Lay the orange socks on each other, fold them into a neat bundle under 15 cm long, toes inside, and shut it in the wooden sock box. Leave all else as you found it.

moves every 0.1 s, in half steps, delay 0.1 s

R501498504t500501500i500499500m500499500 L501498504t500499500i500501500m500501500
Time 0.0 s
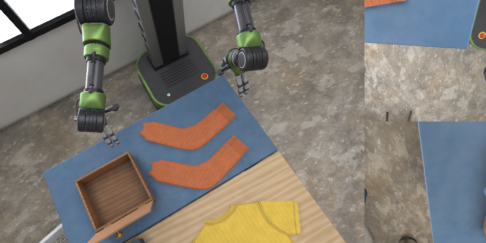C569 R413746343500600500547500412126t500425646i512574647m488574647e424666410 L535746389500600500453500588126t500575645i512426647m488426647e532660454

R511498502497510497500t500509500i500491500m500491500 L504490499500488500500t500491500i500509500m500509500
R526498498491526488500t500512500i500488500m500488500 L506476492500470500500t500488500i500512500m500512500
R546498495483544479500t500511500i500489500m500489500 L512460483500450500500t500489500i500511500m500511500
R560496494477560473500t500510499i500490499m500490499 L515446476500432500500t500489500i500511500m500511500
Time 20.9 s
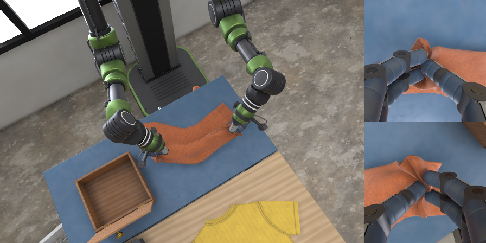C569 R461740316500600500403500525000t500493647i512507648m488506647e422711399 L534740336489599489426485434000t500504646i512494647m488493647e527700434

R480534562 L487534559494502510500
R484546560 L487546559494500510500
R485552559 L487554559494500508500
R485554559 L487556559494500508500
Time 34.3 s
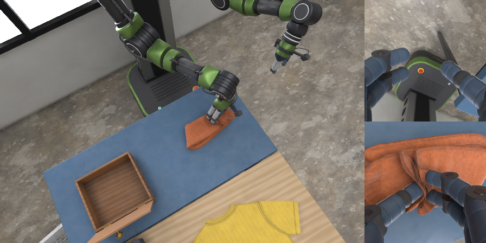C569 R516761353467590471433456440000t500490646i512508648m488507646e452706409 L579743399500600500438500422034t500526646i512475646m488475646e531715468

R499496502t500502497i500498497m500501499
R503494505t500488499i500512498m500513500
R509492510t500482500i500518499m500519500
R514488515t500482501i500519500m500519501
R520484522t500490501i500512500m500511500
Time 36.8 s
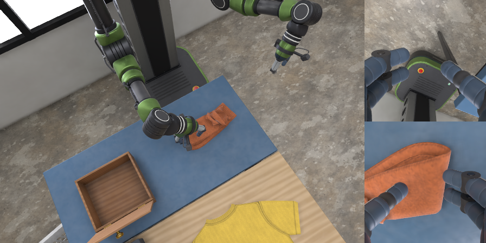C569 R492758334515599504404516478038t500472646i512527647m488528646e428713405 L579743398500600500438500422034t500526646i512475646m488475646e531715468

R492532502
R496524501
R498520500
R498512500
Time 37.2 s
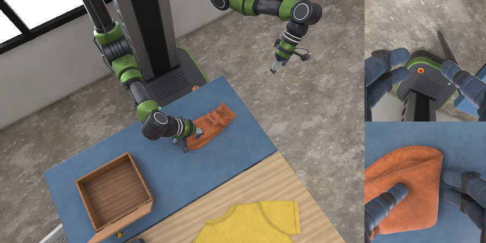C569 R491765334515599503403515482038t500472646i512527647m488528646e427714407 L579743399500600500438500422034t500526646i512475646m488475646e531715468

hold
hold
hold
R503502503t500505500i500496500m500496500
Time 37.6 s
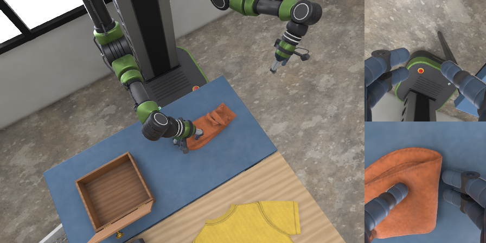C569 R491766334515599503403515482037t500472646i512526646m488527646e427714407 L579743399500600500438500422034t500526646i512475646m488475646e531715468

R505502503
R507502504t500505500i500496500
R507500504t500505500i500496501m500496501
R507500504t500505500i500496501m500496501
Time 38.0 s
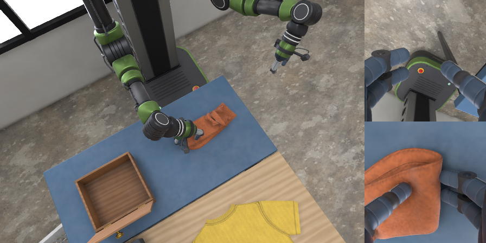C569 R492766334515599503403515482029t500477646i512523646m488523646e427714407 L579743399500600500438500422034t500526646i512475646m488475646e531715468

R507500504t500505500i500495500m500496500
R507502502t500505500i500494500m500494500
R507502502t500505500i500494500m500494500
R507502504t500505500i500494500m500495500
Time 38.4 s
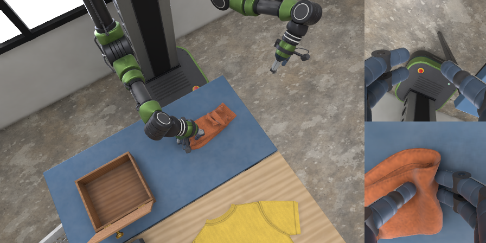C569 R493766334515599503403516482017t500483646i512517647m488518647e427714406 L579743399500600500438500422034t500526646i512475646m488475646e531715468

R507502504t500505500i500494500m500494500
R507502504t500505500i500494500m500494500
R507502502t500505500i500493500m500494500
R507502502t500506500i500493499m500493499
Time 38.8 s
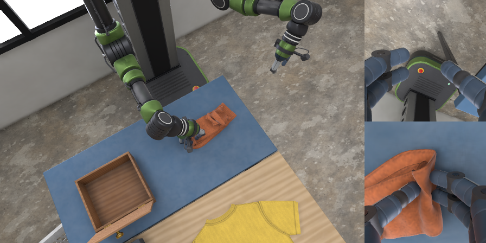C569 R494766335515599503403516482009t500487646i512513648m488513647e428713406 L579743399500600500438500422034t500526646i512475646m488475646e531715468

R505504503t500501500i500492499m500493499
R503504503i500491498m500493499
R501502504i500496498m500492499
R503490503m500492499
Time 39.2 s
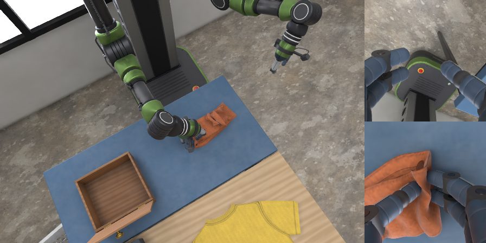C569 R495766335515599503403516482006t500486646i512509648m488509648e428713406 L579743399500600500438500422034t500526646i512475646m488475646e531715468

R505476503m500492498
R507462502t500505498i500494498m500495497
R507458502t500511496i500490497m500492496
R505468503t500515493i500487495m500489494
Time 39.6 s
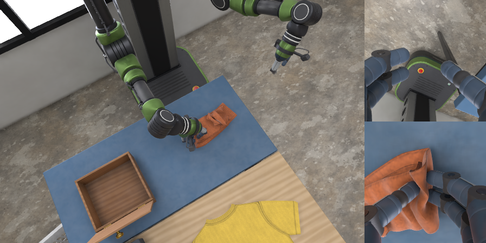C569 R496761335515599503403516482004t500486646i512508647m488507648e429713406 L579743398500600500438500422034t500526646i512475646m488475646e531715468

Rt500515493i500487495m500488494
hold
hold
hold
hold
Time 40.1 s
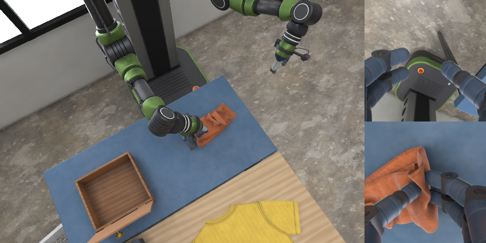C569 R497759335515599503403515482003t500487646i512507647m488507647e429713406 L579743399500600500438500422034t500526646i512475646m488475646e531715468

R509488512498488507500
R522476523494472516500
R537464534490458527500
R545462543487448532500
R553462549482442535500
